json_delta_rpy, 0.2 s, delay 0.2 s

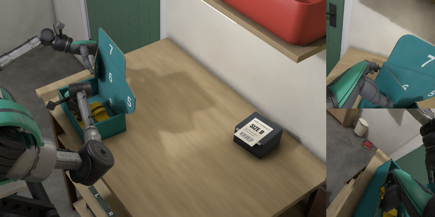R 344 235 827, 13 1 -99, 1 100 1, 39, tips 15 18 124, 20 72 125, 4 72 125, -12 68 122, -27 69 109. L 483 288 957, 22 -84 -49, -97 -25 -1, 92, tips 17 7 124, 21 -101 125, 4 -101 126, -13 -101 122, -28 -101 104. Base. Camera -7 -960 1978, 37 63 -68, 86 -51 0

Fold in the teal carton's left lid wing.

{"right": {"position": {"x": 0.2, "y": -0.2, "z": -0.6}, "grip": 0.25}, "left": {"position": {"x": -1.6, "y": 23.4, "z": 0.6}, "rotation": {"roll": 0.0, "pitch": 0.0, "yaw": -3.1}, "thumb": {"thumb_x": -0.7, "thumb_y": 1.0, "thumb_z": 0.3}}}
